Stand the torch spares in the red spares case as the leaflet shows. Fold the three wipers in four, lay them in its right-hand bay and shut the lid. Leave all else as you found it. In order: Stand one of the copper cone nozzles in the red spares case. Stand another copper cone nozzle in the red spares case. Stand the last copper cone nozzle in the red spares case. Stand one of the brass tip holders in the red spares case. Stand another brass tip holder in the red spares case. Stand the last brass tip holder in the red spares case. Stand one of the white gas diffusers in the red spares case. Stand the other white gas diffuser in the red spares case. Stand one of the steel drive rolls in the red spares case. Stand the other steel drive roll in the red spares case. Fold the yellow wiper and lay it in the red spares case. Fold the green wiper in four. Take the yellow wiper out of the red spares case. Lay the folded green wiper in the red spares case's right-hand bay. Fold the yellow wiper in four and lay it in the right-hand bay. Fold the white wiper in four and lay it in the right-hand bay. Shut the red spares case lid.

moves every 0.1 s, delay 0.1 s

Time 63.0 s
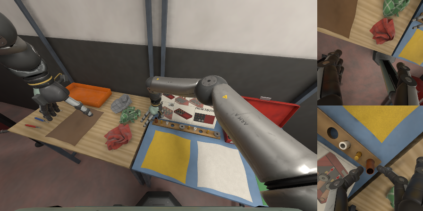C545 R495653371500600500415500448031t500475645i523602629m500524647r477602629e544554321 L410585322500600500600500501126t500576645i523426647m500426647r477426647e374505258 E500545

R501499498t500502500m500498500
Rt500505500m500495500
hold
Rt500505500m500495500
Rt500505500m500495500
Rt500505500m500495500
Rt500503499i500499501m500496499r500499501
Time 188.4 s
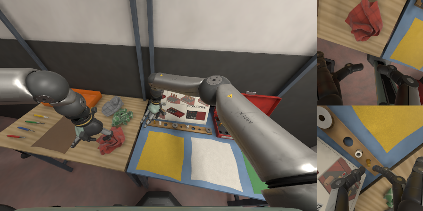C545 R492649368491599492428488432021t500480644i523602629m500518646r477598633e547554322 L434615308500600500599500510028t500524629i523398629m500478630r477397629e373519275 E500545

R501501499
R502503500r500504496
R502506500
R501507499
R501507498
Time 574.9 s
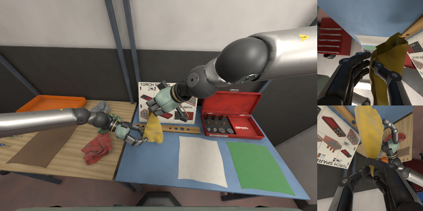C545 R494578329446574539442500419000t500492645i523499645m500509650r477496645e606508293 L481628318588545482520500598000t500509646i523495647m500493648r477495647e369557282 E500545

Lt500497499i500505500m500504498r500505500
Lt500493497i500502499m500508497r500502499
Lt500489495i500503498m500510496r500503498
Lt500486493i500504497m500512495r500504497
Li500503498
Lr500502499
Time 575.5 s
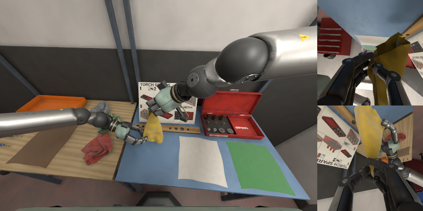C545 R494578329446574539442500419000t500492645i523499645m500509650r477496645e606508293 L481628318588545482520500598000t500507646i523501645m500492649r477501644e369557282 E500545

Lt500487494
hold
hold
hold
hold
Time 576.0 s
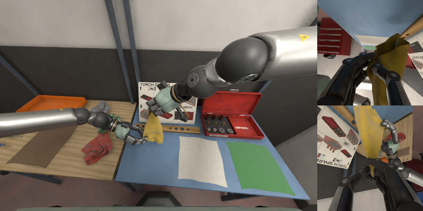C545 R494578329446574539442500419000t500492645i523499645m500509650r477496645e606508294 L481628318588545482520500598000t500506646i523502644m500492649r477502644e369557282 E500545

hold
hold
hold
hold
hold
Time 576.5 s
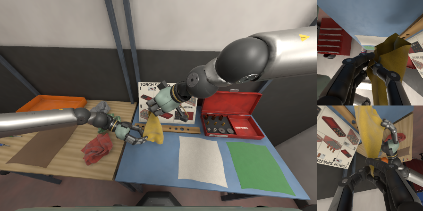C545 R494578329446574539442500419000t500492645i523499645m500509650r477496645e606508294 L481628318588545482520500598000t500506646i523502644m500492649r477502644e369557282 E500545

hold
hold
hold
hold
hold
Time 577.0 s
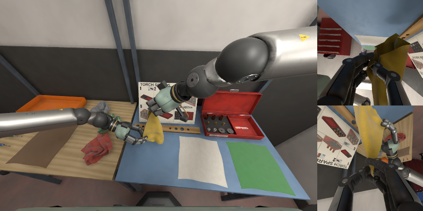C545 R494578329446574539442500419000t500492645i523499645m500509650r477496645e606508294 L481628318588545482520500598000t500506646i523502644m500492649r477502644e369557282 E500545

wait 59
R502499498499501499500 L500498499500500501500
R502500497499503499500 L499498498500500502500
R502500496499504499500 L498497498501500502500
R503500496499505499500 L498496497501500503500
R504500496498506499500 L497495497501499504500
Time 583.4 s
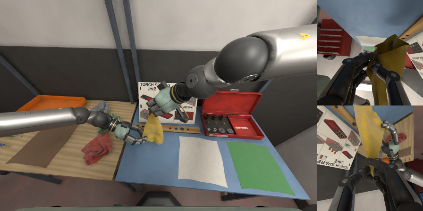C545 R495579328449576540438500422000t500492645i523499645m500509650r477496645e604506293 L480628318586547483520500598000t500506646i523502644m500492649r477502644e368555281 E500545

R505500495498507499500e491490497 L497495498501499504500e499491499
R505501494498508498500 L496495497501500504500
R505501494497510498500 L495494497501500505500
R505501493496511497500 L494493497501499506500
R506501493497511497500 L495492496501499507500
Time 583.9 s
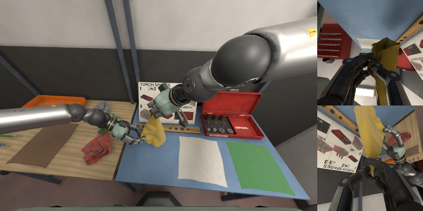C545 R498580326458579544426498433000t500492645i523499645m500509650r477496645e598499292 L477625317582555485518500598000t500506646i523502644m500492649r477502644e367551279 E500545

R507501493497512497500 L494492496501499507500
R508502492496514497500 L494492496501499508500
R508502491495515497500 L494491496501499508500
R507502491495514497500 L494491495501499508500
R507503492496514497500e479488497 L494491495502499508500
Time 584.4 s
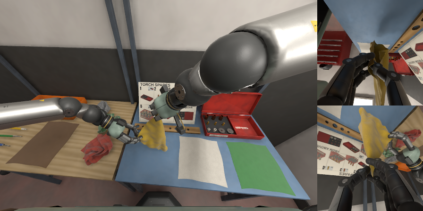C545 R502581322474585546412498453000t500492645i523499645m500509650r477496645e588493291 L473621315574566488516500599000t500506646i523502644m500492649r477502644e366546276 E500545

R507504492496514496500e479489497 L494492496502499508500
R506504491495514497500e481493499 L494492495501500508500
R506504491495515499500e485495500 L494492495501499508500
R507504492495515500500 L496491495501499509500
R507505492495514500500 L496492496501499509500
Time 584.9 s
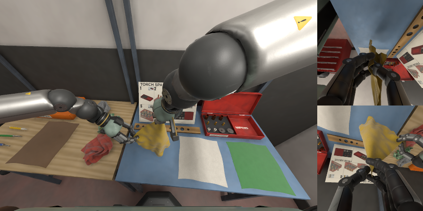C545 R505583318490590543402499480000t500492645i523499645m500509650r477496645e579488290 L469618313564577491514500599000t500506645i523502644m500492649r477502644e366541275 E500545

R506505491495514500500 L496492495501499508500
R505505491495514500500 L496492495501499508500
R505506491495515500500 L496492494501500508500
R505507491495515500500 L496492495501499508500
R505506491495514500500 L496493495501499508500
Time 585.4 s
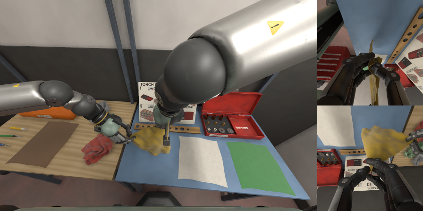C545 R508587314501593536400498507000t500492645i523499645m500509650r477496645e574489292 L466614311551586493513500599000t500505645i523502644m500491649r477502644e368535276 E500545

R505506491495514501500 L497493495501499508500
R505507492495515501500e495503504 L497492495501499508500e509483506
R504507492494514500500 L498492495501499508500m500513495
R504507492494514501500 L498493495501499508500
R504507492495514502500 L498494495500499509500
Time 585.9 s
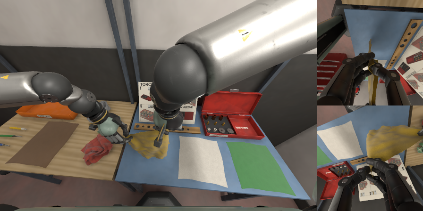C545 R510591310509597524406500534000t500492645i523499645m500509650r477496645e572491294 L464610309538592496510500599000t500505645i523502644m500491649r477502644e372527279 E500545

R504507493495514502500 L499493496500500509500
R504507493494514503500 L500493496500500508500
R504507493494514503500 L500494495499499508500
R503507493494514503500 L500494496498499508500
R503508493494513503500e508509507 L500494496498500508500
